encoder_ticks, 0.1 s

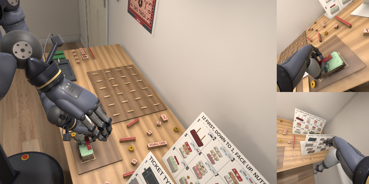R joints 72 44 -49 108 54 -97 47, 572 -214 466, 0 0 -100, 100 0 0, 96, tips 15 -12 123, 21 106 124, 4 106 125, -13 107 122, -28 104 102. L joints 14 1 -50 83 -25 -85 84, 470 24 49, 2 -3 -100, -83 -55 0, 4, tips 18 -33 106, 18 -59 108, 6 -44 65, -10 -42 57, -22 -41 52. Torso joints 850. Base. Camera 730 -554 882, -8 77 -64, 98 18 10
2862,2553,1494,3280,2667,939,2586,96,15,-12,123,21,106,124,4,106,125,-13,107,122,-28,104,102,2211,2060,1482,2994,1762,1076,3008,4,18,-33,106,18,-59,108,6,-44,65,-10,-42,57,-22,-41,52,850,0,0,2048

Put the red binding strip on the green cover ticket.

2862,2553,1494,3280,2667,939,2586,96,15,-12,123,21,106,124,4,106,125,-13,107,122,-28,104,102,2211,2059,1482,2992,1761,1076,3009,3,19,-33,106,18,-58,108,6,-44,65,-10,-43,57,-22,-41,52,850,0,0,2048
